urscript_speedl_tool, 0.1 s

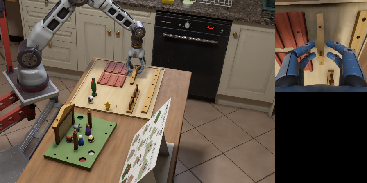R 52 1199 1899, 0 100 0, 98 0 -21, 30, tips 18 -23 146, 18 23 147, -18 25 146, -18 -24 146. Base. Camera 1253, 3 58 81, 100 -5 0

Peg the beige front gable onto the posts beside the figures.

speedl(in_tool([-0.001, 0.002, 0.006, 0.00, 0.00, 0.00]), a=5)
rq_move(210)
set_thumb([0.000, 0.011, 0.000])
set_index([0.000, -0.013, 0.000])
set_middle([0.000, 0.000, 0.000])
set_ring([0.000, 0.000, 0.000])
set_base([0.000, 0.000, 0.00])
